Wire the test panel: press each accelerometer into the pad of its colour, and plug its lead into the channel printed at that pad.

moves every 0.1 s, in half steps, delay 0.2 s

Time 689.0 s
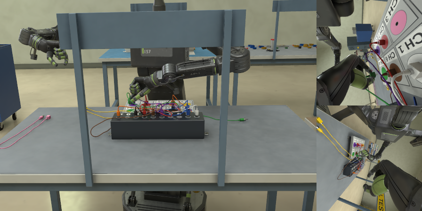C519 R394571607539550423590499544013t515527624i515566625m506543574r490540566l478539559e374548701 L471615603427564475539508408002t515466624i516443626m507455563r490458556l478458551e588570588

L502518502
L502512500e498502500
L502510500
L502508500
L504508502
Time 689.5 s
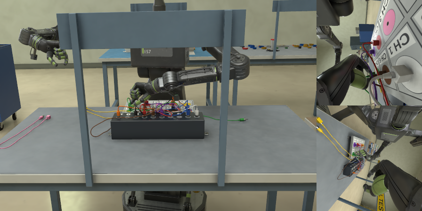C519 R394571607539550423590499544013t515527624i515566625m506543574r490540566l478539559e374548701 L471620603426563477539513409002t515466624i516443626m507455563r490458556l478458551e588576590

hold
Lt503476491i505525489r500499500
hold
L502504500
L502496500
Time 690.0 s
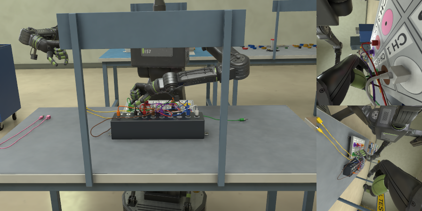C519 R394571607539550423590499544013t515527624i515566625m506543574r490540566l478539559e374548701 L472620603425563477539513409002t514466624i516442626m507455563r490458556l478458551e588576591

L502484500
L502474502
L502470502
L504470502
L504472502
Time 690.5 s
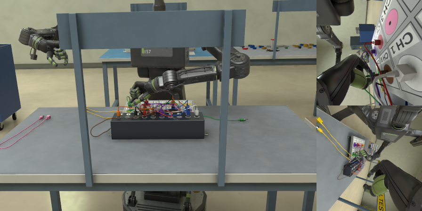C519 R394571606539550423590499544013t515527624i515566625m506543574r490540566l478539559e374548701 L471618603426563477539513409002t514466624i516442626m507455563r490457556l478458551e588574590

L502482502
hold
hold
hold
L504512500504500502500
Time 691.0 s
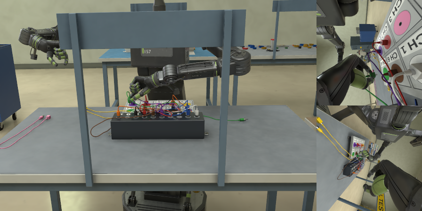C519 R394571607539550423590499544013t515527624i515566625m506543574r490540566l478539559e374548701 L471613603426563477539513409002t514466624i516442626m507455563r490457556l478458551e589571589

L504526498506500502500
L504530498e499522508
L504524502e498512504
L504518502e498510504
L502512502e496508502
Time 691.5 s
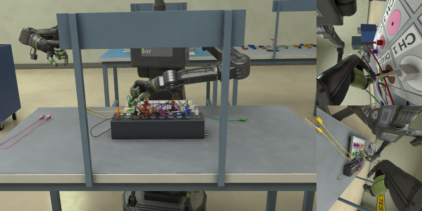C519 R394571607539550423590499544013t515527624i515566625m506543574r490540566l478539559e374548701 L472618602425563479539515409002t514466624i516442626m507455563r490457556l478458551e589576591

L502508500
L502508500
L504508500
hold
hold
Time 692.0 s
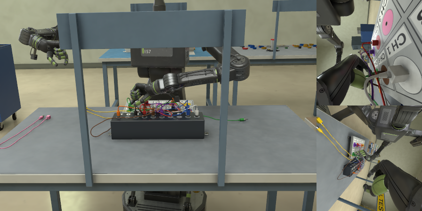C519 R394571607539550423590499544013t515527624i515566625m506543574r490540566l478539559e374548701 L472620603425563479538516409002t513465624i516442626m507455563r490457556l478458551e589578591

hold
L502498500
L502490500
L502484500
L502480502
